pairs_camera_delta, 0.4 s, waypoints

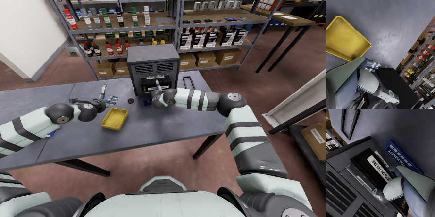R -38 -158 661, -15 -93 35, -6 36 93, 48, tips 13 25 103, 25 85 105, 3 85 105, -11 85 103. L -290 -89 588, 8 -87 49, -2 -50 -87, 81, tips 12 11 103, 18 -87 105, 3 -90 106, -11 -90 102. Base. Camera 570, 0 -61 -79

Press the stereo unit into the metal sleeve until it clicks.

R: position x=-3 y=-15 z=+4 rotation rx=+1.3 ry=-0.3 rz=+0.1 grip=-15 thumb thumb_x=+4 thumb_y=+32 thumb_z=-17 index index_x=-1 index_y=-18 index_z=+3 middle middle_x=+0 middle_y=-18 middle_z=+0 ring ring_x=+0 ring_y=-13 ring_z=+2 | L: position x=+0 y=+1 z=-1 rotation rx=+0.1 ry=+0.0 rz=+0.0 thumb thumb_x=+0 thumb_y=+0 thumb_z=+0 index index_x=+0 index_y=-2 index_z=-1 middle middle_x=+0 middle_y=+0 middle_z=+0 ring ring_x=+0 ring_y=+0 ring_z=+0 | base forward=+0 left=+0 turn_left=+0.0
